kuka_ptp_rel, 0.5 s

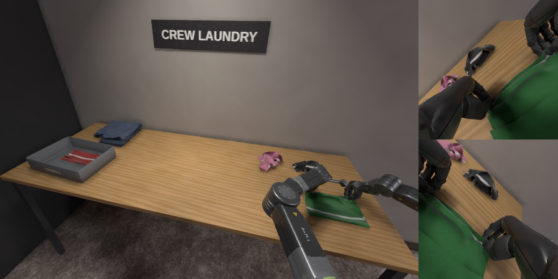R joints 101 15 -91 59 -115 57 -138, 731 -62 15, 3 0 -100, 99 17 3, 0, tips 19 46 121, 26 59 126, 3 58 125, -13 51 122, -28 53 110. L joints 108 24 -104 66 73 -51 46, 725 129 15, 3 0 -100, -99 11 -3, 0, tips 15 -52 119, 17 -58 126, 4 -53 124, -13 -50 122, -28 -52 110. Torso joints 156. Base. Camera -111 460 733, 84 21 -50, 25 -97 2

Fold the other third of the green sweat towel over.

R: PTP_REL {A1 0.77, A2 1.89, A3 -0.17, A4 4.26, A5 -1.27, A6 0.71, A7 2.62}
R: SET_index({index_x -0.6, index_y -0.1, index_z 1.0})
L: PTP_REL {A1 1.08, A2 1.58, A3 -0.18, A4 3.84, A5 -1.95, A6 -0.37, A7 2.76}
